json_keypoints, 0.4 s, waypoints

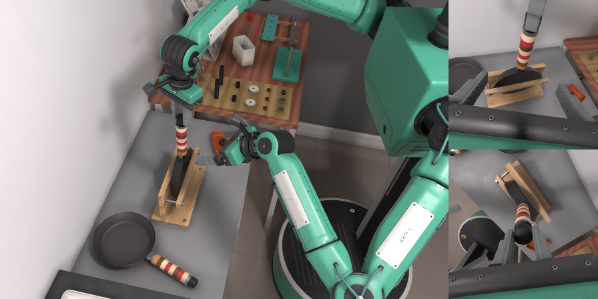R 690 15 355, 0 0 -100, 74 -67 0, 28. L 601 81 312, 66 -49 -57, -60 -80 1, 110. Base. Camera 660 837 1145, -8 -66 -74, -100 5 6
{"right": {"points": [689.4, 15.2, 475.1, 671.7, 31.1, 355.0, 707.4, -0.9, 355.1]}, "left": {"points": [522.0, 140.7, 380.7, 562.0, 29.4, 312.8, 639.5, 133.5, 311.7]}, "base": [0.0, 0.0, 0.000]}

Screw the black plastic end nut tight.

{"right": {"points": [689.7, 15.4, 475.0, 690.7, 25.3, 355.0, 688.9, 5.4, 355.0]}, "left": {"points": [522.2, 140.9, 380.7, 561.9, 29.5, 312.6, 639.6, 133.7, 311.6]}, "base": [0.1, 0.0, 0.000]}
